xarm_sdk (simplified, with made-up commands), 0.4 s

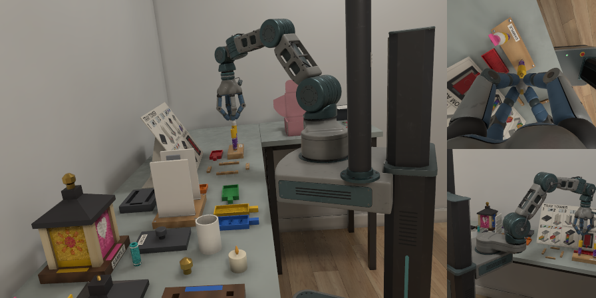R 531 -308 184, 0 0 -100, -66 75 0, 16, tips 0 -17 157, 18 0 156, 0 18 157, -17 0 157. Base. Camera -180 995 431, 49 -83 -25, -87 -48 -11
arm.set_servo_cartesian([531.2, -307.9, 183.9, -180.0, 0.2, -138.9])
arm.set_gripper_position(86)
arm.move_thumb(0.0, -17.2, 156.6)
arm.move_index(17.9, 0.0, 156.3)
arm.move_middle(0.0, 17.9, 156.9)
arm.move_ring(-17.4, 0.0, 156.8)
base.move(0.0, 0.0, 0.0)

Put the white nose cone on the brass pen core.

arm.set_servo_cartesian([530.8, -307.0, 177.7, -179.9, 0.2, -134.5])
arm.set_gripper_position(6)
arm.move_thumb(0.0, -10.0, 153.3)
arm.move_index(4.9, 0.0, 149.3)
arm.move_middle(0.0, 2.6, 149.1)
arm.move_ring(-4.3, 0.0, 150.5)
